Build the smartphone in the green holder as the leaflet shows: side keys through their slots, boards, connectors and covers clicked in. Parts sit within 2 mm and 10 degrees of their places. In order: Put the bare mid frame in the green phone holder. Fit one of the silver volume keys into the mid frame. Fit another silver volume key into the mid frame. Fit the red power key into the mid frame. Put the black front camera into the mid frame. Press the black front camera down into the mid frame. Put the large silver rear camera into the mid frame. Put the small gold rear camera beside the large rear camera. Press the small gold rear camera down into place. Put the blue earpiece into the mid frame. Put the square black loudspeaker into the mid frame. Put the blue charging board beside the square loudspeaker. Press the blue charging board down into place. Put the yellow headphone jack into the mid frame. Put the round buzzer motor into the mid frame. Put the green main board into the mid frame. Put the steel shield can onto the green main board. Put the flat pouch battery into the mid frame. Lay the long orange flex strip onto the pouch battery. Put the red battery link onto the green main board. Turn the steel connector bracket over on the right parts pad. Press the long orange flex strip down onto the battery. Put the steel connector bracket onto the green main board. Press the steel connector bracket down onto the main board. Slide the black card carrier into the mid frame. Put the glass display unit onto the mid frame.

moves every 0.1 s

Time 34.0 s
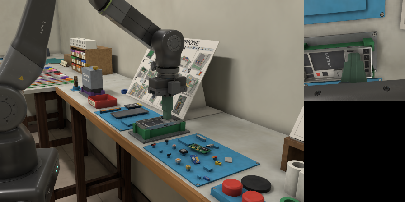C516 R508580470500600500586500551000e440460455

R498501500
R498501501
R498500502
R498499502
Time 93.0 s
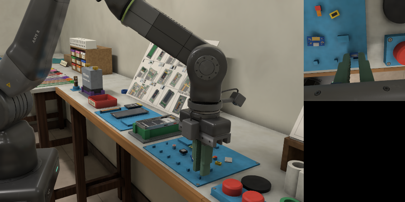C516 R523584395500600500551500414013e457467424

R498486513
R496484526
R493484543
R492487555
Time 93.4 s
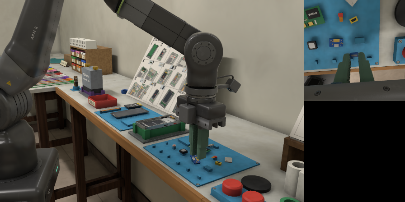C516 R522579403500600500551500414013e451463429

R492490561
R491492561
R491493561
R491495562
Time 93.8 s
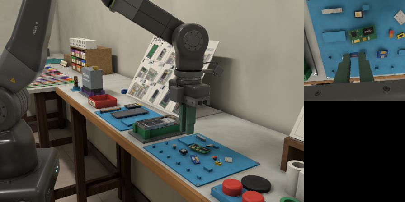C516 R518575433500600500551500414013e445460440

R492497562
R492499560
R492501554
R493503546
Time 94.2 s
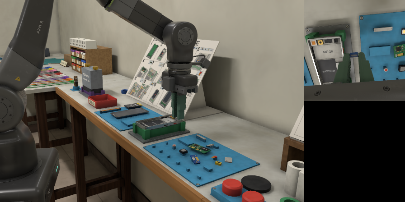C516 R515574458500600500551500414013e442459450

R495506533
R497507520
R499504509
hold
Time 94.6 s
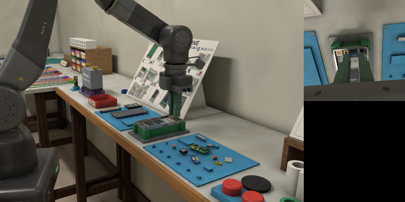C516 R514577469500600500551500414013e442460454

R499499500500500500500
hold
hold
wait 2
R499500498
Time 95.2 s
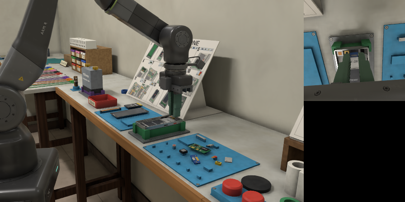C516 R514576469500600500551500414013e442460454

hold
hold
hold
R499503499
R499506499
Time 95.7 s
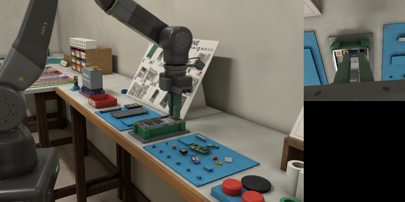C516 R514578468500600500551500414013e443461454

R499506500
R499503500
R499501500
R499500499500500500505
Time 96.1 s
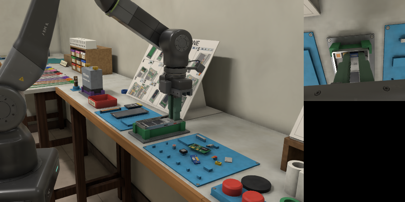C516 R514579468500600500551500414013e444461455

hold
hold
hold
hold
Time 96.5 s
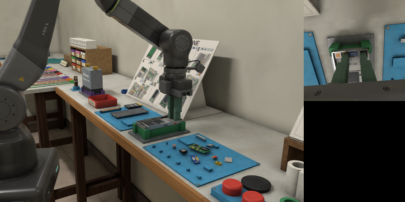C516 R514579468500600500551500414018e444461455

hold
hold
R500497500
R500495500500500500482
hold
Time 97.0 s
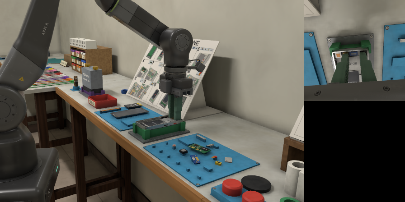C516 R514578468500600500551500414018e443461455

hold
hold
hold
hold
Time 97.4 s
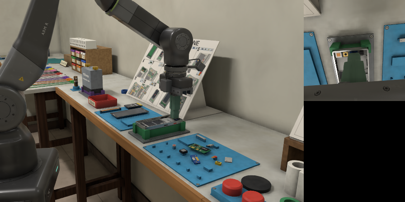C516 R514578468500600500551500414000e443461455

hold
R499500499
R500502499
R500503500
R499504500
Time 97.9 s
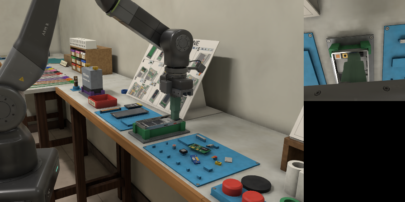C516 R514579468500600500551500414000e444461455

hold
R499501499
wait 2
R499496499
R499491497
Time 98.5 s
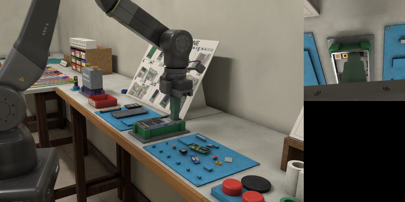C516 R514579468500600500551500414000e444461455

R500487487
R501488474500500500524
R502493458
R502498447
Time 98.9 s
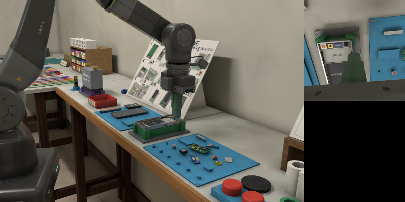C516 R515575458500600500551500414000e442459450

R502502442
R503505443
R503507448
R502508456
